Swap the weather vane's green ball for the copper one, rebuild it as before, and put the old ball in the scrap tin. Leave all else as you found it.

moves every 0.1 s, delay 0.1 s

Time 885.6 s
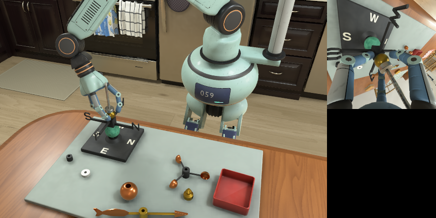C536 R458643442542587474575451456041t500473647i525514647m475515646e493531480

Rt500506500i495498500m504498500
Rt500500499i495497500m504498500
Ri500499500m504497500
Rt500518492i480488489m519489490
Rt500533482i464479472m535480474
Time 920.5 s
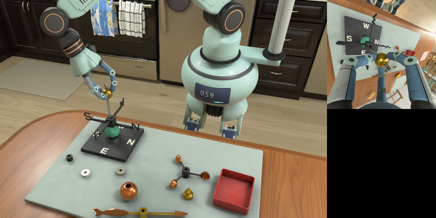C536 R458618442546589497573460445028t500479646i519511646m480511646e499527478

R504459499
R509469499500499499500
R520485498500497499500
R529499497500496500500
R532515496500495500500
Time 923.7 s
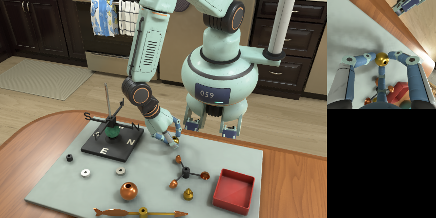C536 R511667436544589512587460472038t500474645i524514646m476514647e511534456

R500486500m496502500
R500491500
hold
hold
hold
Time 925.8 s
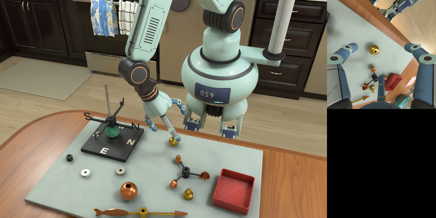C536 R510650437544589511587460472113t500434647i555532647m445532647e516524462

R484458502497502500500t500506500i491495500m510494500
R484457502497502500500t500508500i491495500m510494500
R483457502497502499500t500508500i490494500m510494498
R483458502497502499500t500509500i490494497m510494494
R481457502496502499500t500508500i490494492m510494490
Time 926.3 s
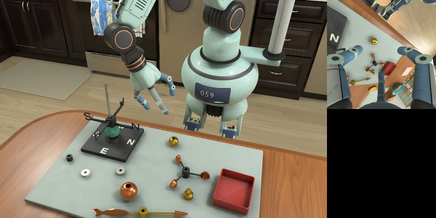C536 R501627438545589504586458472083t500445647i541524647m461522646e521512474

R481458502496502499500t500508500i490494488m511494488
R477461502496502500500t500511495i490494489m510494492
R472465503496502500500t500512492i490494493m510495496
R467472504496502499500t500512489i490495497m509495499
R462480504496502499500t500513490i491495499m507496499
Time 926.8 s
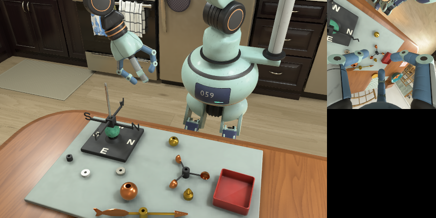C536 R488606439545589495585455472047t500462641i525514633m477513633e523507483

R458488504496502499500i495497500m505497500
R457495504496502500500t500507497i495497500m504497500
R459499505497502500500t500505499i496498500m503498500
R463501505497502500500t500505500
R471504503t500504500
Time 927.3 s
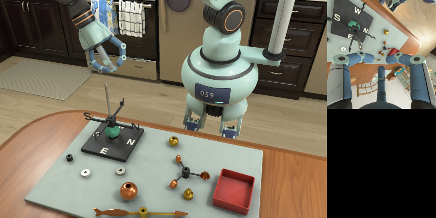C536 R466601441546588487583452472025t500475633i516509633m484509633e511513484

R480507502498501500500t500506500
R490512501t500505500
R497515500t500501499i498498498m503499498
R500511500t500504497i492495495m508495495
R500506500t500502499i497498498m503498498
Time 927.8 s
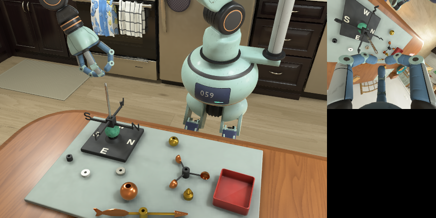C536 R458606442546587484583451472018t500481632i514508632m486508632e503519483

Rt500506497i493496496m506496496
Rt500500502i505503503m495503503
Ri505503503
hold
Ri494497501m506497501
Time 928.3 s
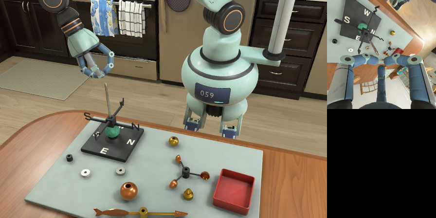C536 R458607442546587484583451472016t500484632i513508632m486508632e503519483

Ri506504505m494504505
Ri507504505m493504505
Ri510506506m490506506
Ri507504504m493504504
Ri505503504m495503504
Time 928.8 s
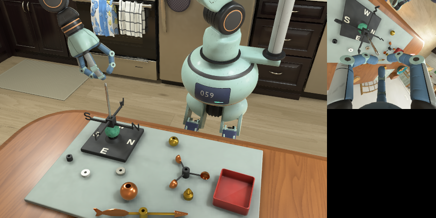C536 R458607442546587484583451472027t500483633i520512638m480512638e503519483

Ri504502503m496502503
Ri504502503m497502503
Ri504502503m496502503
Ri504502503m496502503
Ri503502503m496502503
Ri503502503m496502503
Ri503501502
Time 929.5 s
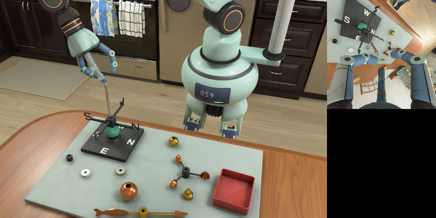C536 R458607442546587484583451472039t500483633i528516645m472516645e503519483

R500501500
R499506500
R498513501
R498525501
R498537501
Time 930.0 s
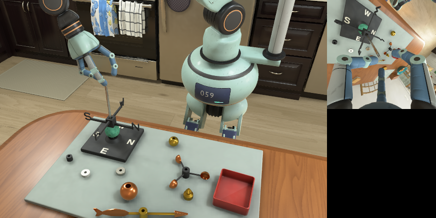C536 R458610442546587484583451472043t500483633i531517647m469518647e502521483

R498545500
R499548500
R500550500
R500548500
R501540500
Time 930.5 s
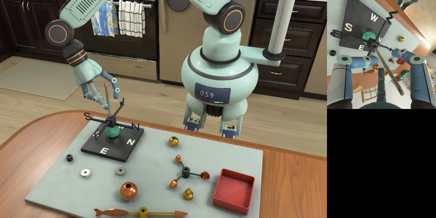C536 R457634442546587484583451472043t500483633i531517647m469518647e494531479

R501529500
R502518500
R502508500
R502503500
hold
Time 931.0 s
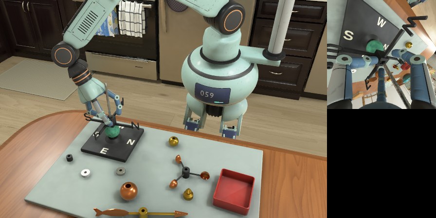C536 R458648442546587484583451472043t500483633i531517647m469518647e490538477

hold
hold
Ri494497502m506497502
hold
Ri494497502
Ri494497501m506497501
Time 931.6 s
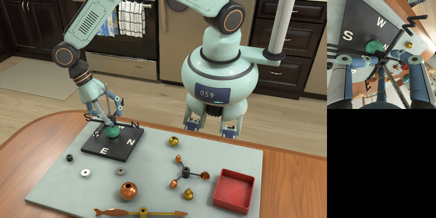C536 R458648442546587484583451472038t500483633i528516648m472516648e490537477

Ri494497501m506497501
Ri494497501m506496501
Ri493496500m507496500
Ri492495499m508495499
Ri491495498m509495498
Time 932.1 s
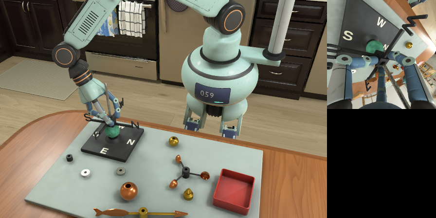C536 R458648442546587484583451472026t500483633i520511650m479512650e490537477

R500500500i490495497m510494497
Rm510496497
hold
R500500500i491497497
R500495500
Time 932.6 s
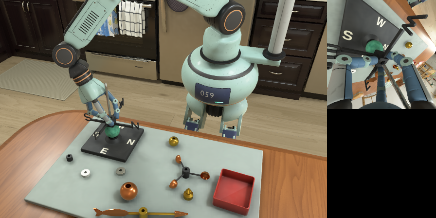C536 R458648442546587484583451472024t500483633i518509650m481510651e491537477

R499488500
R499474500
R500460500
R500451500
R500447500
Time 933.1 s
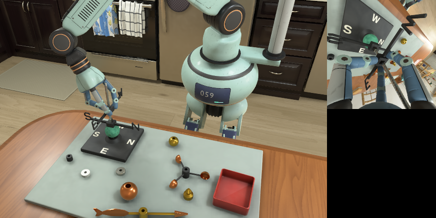C536 R458635442546588484583452472024t500482633i519509651m481509651e494531479

R500446500
R500447500
R501453498
R504463495
R513479486500499499500
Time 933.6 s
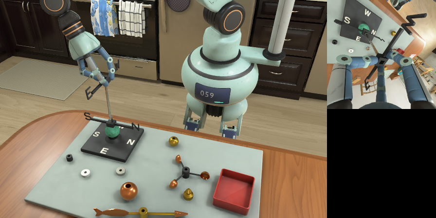C536 R458607442545588484583452472024t500482633i519509651m481509651e503520483

R522493477500498500500
R527510472500497500500
R529524471500497499500
R529532470500497499500
R529535470500497500500
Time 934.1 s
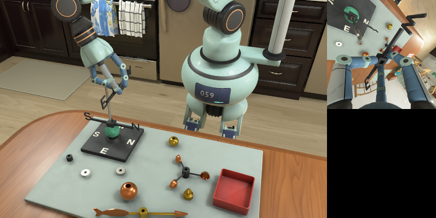C536 R472611428547587487584451475024t500482633i519509651m481509651e509518478

R529535471500497500500
R528534471499497500500
R528534471499497500500
R529535471500497500500
R527538473500497500500
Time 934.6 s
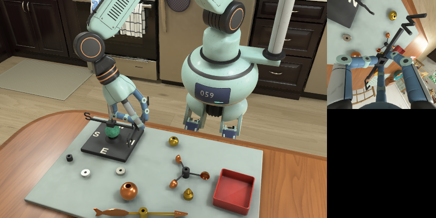C536 R487630412548587490585451481024t500482633i519509651m481509651e510524466

R523541477500497500500
R516545483499498501500
R511550489499498501500
R505551495500498500500
R501548499500499500500
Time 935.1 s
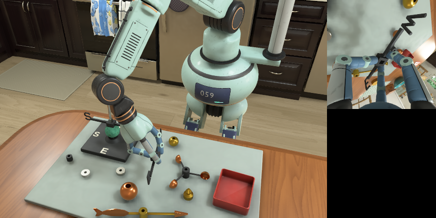C536 R497655402548587492586451485024t500482633i519509651m481509651e510538454

R500538501
R500526500499499501500
R500514500
R500507500500500500500
hold
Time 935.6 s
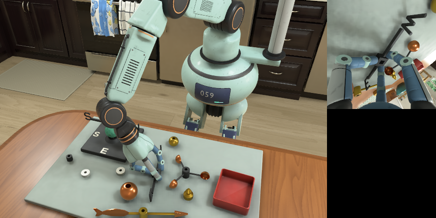C536 R497671402548587493586452487024t500482633i519509650m481509651e506551449

hold
Ri508505500m492505500
Ri507504500m493504500
Ri506503499m494503499
Ri508504500m492503500
R500500500i510505500m492504500
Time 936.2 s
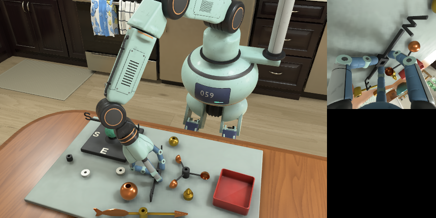C536 R497671402548587493586451487032t500483633i523512650m475513650e506552449

Ri505503501m496503501
Rm499501500
Ri500501498m500501498
Ri501502498m498502498
Ri502502498m498503498
Ri501501498m499502498
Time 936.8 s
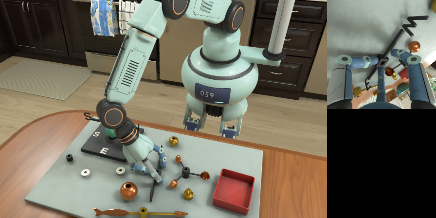C536 R497671402548587493586451487041t500483633i530517649m470516649e506551449

hold
hold
R499499500
R497497501
R498492501
R499485501500501500500
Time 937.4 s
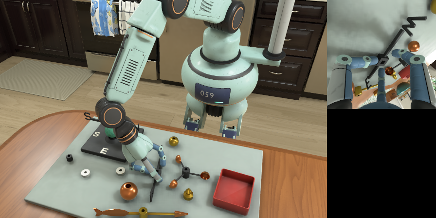C536 R496670402548587493586451487043t500483633i531517647m469518647e506551449

R496475504500505500500
R493467507500510500500
R490468511500514500500
R488473514500517500500
R486476515500519500500
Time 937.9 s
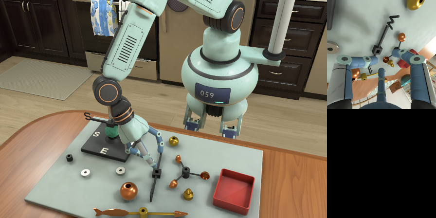C536 R493656406546588484583452472043t500483633i531517647m469518647e507539455

R487477515500518500500
R488477515500518499500
R487477515500519499500
R487477515501519500500
R487477515501518500500
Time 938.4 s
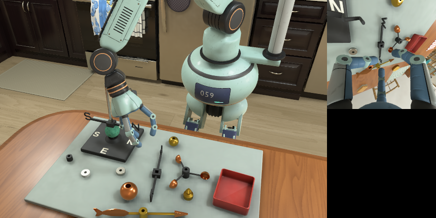C536 R486643414538587469568451445043t500483633i531517647m469518647e509525467

R488477515500518500500
R488478514500519500500
R487477514500519500500
R487477515500518500500
R488477514500518500500
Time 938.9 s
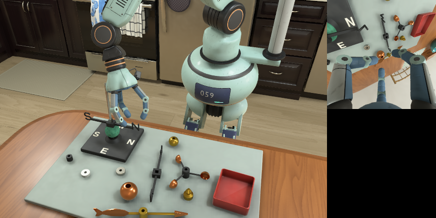C536 R478630421524587458544451424043t500483633i531517647m469518647e514514478

R488477514500519500500
R488477514500519500500
R488478514500518500500
R488478514500518500500
R487477514500518500500
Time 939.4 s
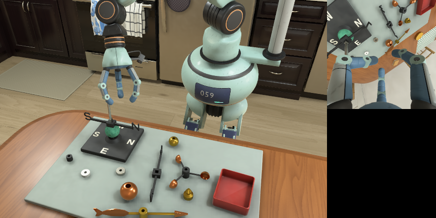C536 R471618429508587452515451414043t500483633i531517647m469518647e523505487

R487478515500519500500
R486481515500519500500
R485487517500518500500
R483493519501518500500
R485498516501515500500
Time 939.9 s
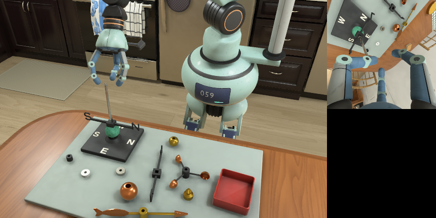C536 R463608438491587452484451414043t500483633i531517647m469518647e531500493

R488501512500511500500
R494503507500506500500
R498504502
hold
R500501500
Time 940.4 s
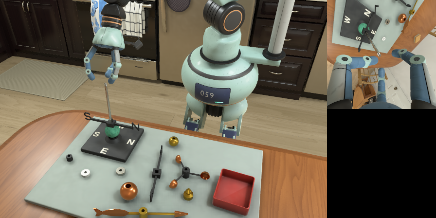C536 R458609442484587454472452417043t500483633i531517647m469518647e531499495

hold
hold
R500506501
R501514502
R501527502
R500538502
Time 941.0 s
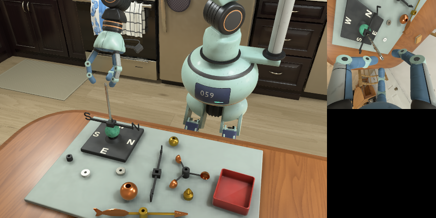C536 R459613443484587454472451417043t500483633i531518647m469518647e530500494

R500547502
R501551501
R501552501
R501550501501501500500
R500541500
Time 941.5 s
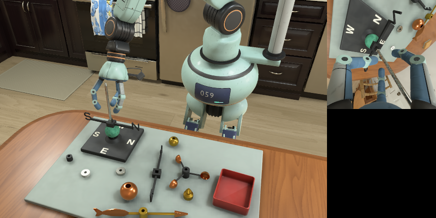C536 R459640443485587454472451417043t500483633i531518647m469518647e514510487

R500532499500500500500
R499519498
R499509498
R500502498
hold
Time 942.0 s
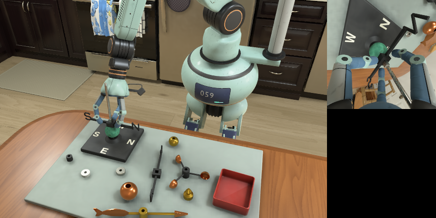C536 R458652442484587454471452417043t500483633i531518647m469518647e504519482

hold
hold
Ri494497502m506497502
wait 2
Ri494497501m506497501
Ri494497501m506497501
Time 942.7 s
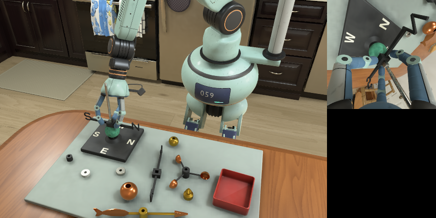C536 R459652442484587454472452417036t500483633i526515649m474516649e504519481

Ri494497501m506496501
Ri493496500m507495500
Ri492495499m508495498
Ri492494499m509494498
Ri492494498m509494497
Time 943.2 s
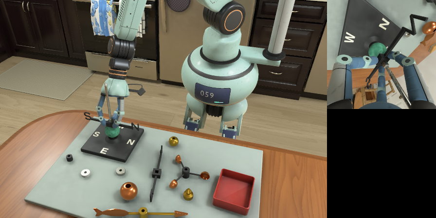C536 R459652442484587454472451417026t500483633i520512651m481511650e505519481

hold
R500501501i491496497
R500500501
R500495501
R500488500
R500473500
R500460501
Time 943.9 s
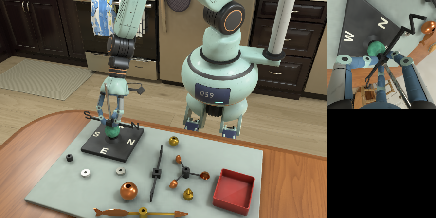C536 R458650442484588454472452417024t500483633i520510651m482509650e506518482

R500451501
R500447500
R500445500
R499445500499500500500
R499448499
